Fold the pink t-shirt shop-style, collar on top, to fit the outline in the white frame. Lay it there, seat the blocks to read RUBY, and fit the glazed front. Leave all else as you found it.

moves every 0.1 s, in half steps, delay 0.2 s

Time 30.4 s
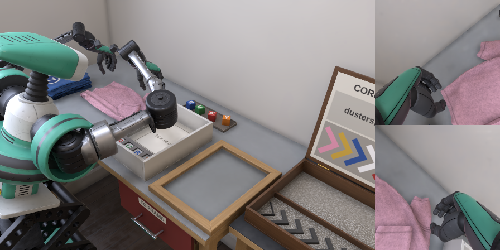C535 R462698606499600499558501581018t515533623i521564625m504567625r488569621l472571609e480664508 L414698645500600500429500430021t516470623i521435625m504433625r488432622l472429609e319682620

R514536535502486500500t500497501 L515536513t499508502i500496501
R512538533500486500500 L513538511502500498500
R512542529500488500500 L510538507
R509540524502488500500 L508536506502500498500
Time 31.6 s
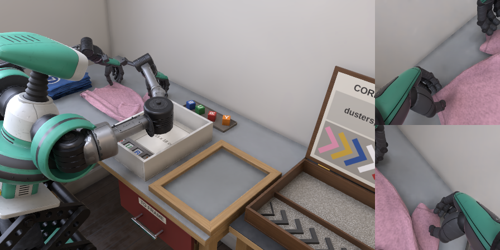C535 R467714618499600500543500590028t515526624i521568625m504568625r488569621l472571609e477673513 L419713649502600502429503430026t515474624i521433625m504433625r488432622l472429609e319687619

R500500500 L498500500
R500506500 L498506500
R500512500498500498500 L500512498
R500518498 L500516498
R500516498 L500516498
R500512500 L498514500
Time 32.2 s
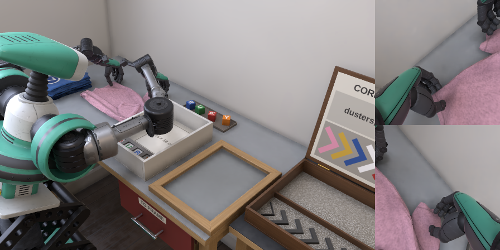C535 R467716618500600499543501590028t515526624i521568625m504568625r488569621l472571609e477673514 L419715649502600502429503430026t515474624i521433625m504433625r488432622l472429609e318687619

R500508500 L500510500
R500508500
R500510500 L500508500
Ri500499500 Lt501501500
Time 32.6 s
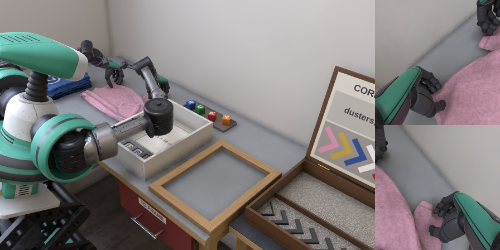C535 R467718618500600500543500590028t515526624i521568625m504568625r488569621l472571609e477674513 L419717649502600502429503430026t514473624i521433625m504433625r488432622l472429609e318688619

hold
R500508500
Lt501502501
Rt500499500
Rm500500501
Ri500500501
R500506500 Lt501503501
hold
Ri501500500
hold
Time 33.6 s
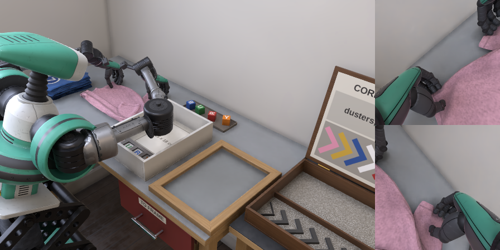C535 R467718618500600500543500590027t515526624i521568626m504568626r488569621l472571609e477674513 L419717649502600502429503430026t515473624i521433625m504433625r488432622l472429609e318688619

Rt500504501i500493500m500494500r500496500l500495500 L500508500498500502500t501496500i500505500m500504500r500505500l501505500
R500508500500500500500t500504500 Lt500495500
Rt500505500i500493500m500494500r500496500l501495500 L500508500498500502500t500495500i500505500m500504500r500506500l500505500
Rt500506499i500492499m500494499r500496500l501495500 L500508500t500495500i500505500m500504500r500506500l500505500
R500508498t500505500i500493500m500494500r500496500l500495500 L498508498t501494500i500505500m500504500r500506500
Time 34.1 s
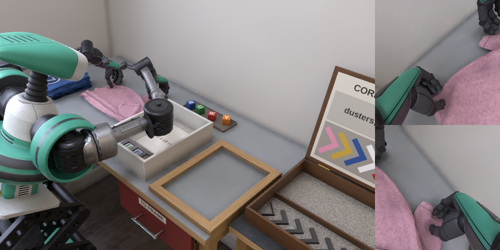C535 R467718618501600501543499590018t515529625i521561626m504562626r488565621l472566609e477674513 L418717648501600501429501430019t514470625i521438625m504437625r488437622l473434609e319688619

Rt500505500i500493500m500495500r500496500l500496500 L496508498t501494500i500505500m500505500r500506500l500505500
R500508498t500505500i500493500m500495500r500496500l500496500 L496508496t501494499i500505500m500505500r500506500l500505500
Rt500506500i500492499m500494500r500496500l500495500 L496508498t500493499i500506500m500505500r500506500l500505500
R500508498t500506500i500493498m500495500r500496500 L496506498i500506500m500505500r500506499l500505500
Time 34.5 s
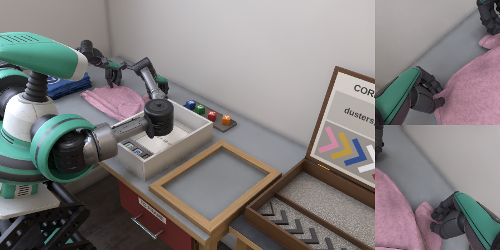C535 R467718617500600501543499590006t515534625i521553626m504555625r488560621l472560609e477674513 L418717648501600501429501430008t515465625i521444626m504443625r488445622l472441609e318687619

Rt500507500m500494500r500496500l500495500 L496506498i500506499m500505500r500506499l500505500
R502508498t501509497i499495498m500497499r500494500l500493500 L498508498t500495500i500507498m500505500r500504500l500505500
Rt503526490i498486494m500492496r500491500 L498508498t500495500i500504499m500506500l500505500
Rt505539481i497479490m501489494l501496500 Lt500499499i500503499m500507499l500504500
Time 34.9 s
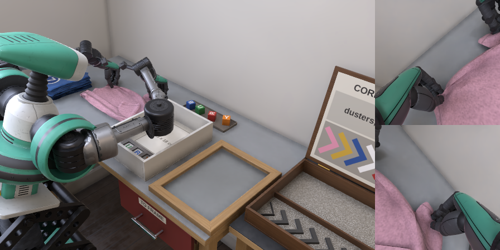C535 R467718617500600500543499590000t514536626i522550625m504550626r488554622l472553609e477674513 L417717647501600501429501430000t515462625i521447626m504447626r488452622l472447609e317687619

Rt506543477i495478489m501488494 Lt502483494i498512496m500506497
Ri494480489 Lt503468486i497519492m501509495
R502508500i496478489 Lt506457477i497524488m502511493
hold
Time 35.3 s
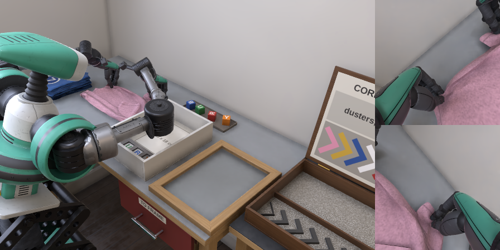C535 R467718617500600500543500590000t514538625i522548625m508550626r488547621l473549609e478674513 L417717647501600501429501430000t515462625i522449626m503450626r488453622l472451609e317687618

Lm499512493
hold
hold
hold
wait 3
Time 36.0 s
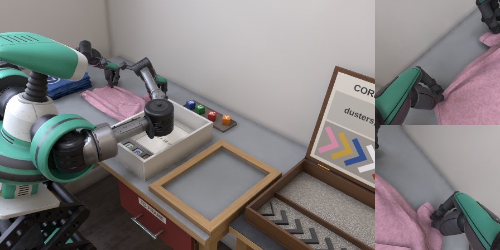C535 R467718617501600500543499590000t514538625i522549625m508550626r488547621l473549609e478674513 L417717647501600501429501430000t516460625i522449626m508449626r488453622l472451609e317687618

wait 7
R500498498 L500504500
R500488498 L500500500
R498476496m497488493 L500494500
R496468492 L500488500
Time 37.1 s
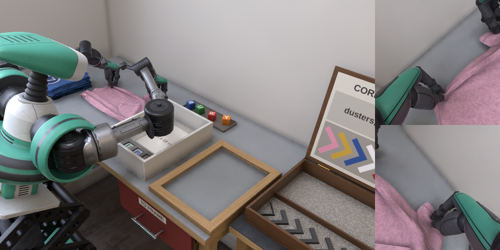C535 R467717617500600500543500590000t514538625i522549625m508550626r488547621l473549609e478674512 L417717647501600501429501430000t516460625i522449626m508449626r488453622l472451609e317687618

R491464490 L498486498498500502500
R489466489 L498484498
R487472487 L496486498500500500500
R485476485 L496488496502500498500
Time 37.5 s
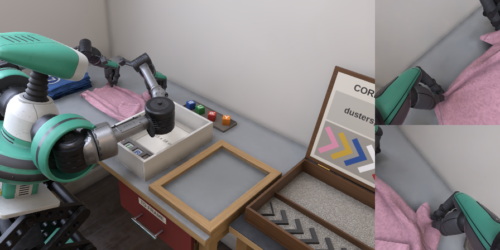C535 R466711615500600500543500590000t513538625i521549625m506550626r488547621l473549609e478671511 L417714647500600500429500430000t516460625i522449626m508449626r488453622l472451609e317687619

R483478481 L494488494504500498500
R479480477500502500500 L492488492504500496500
R477482473 L489490491504500496500
R475484473498504500500 L487492489504500496500
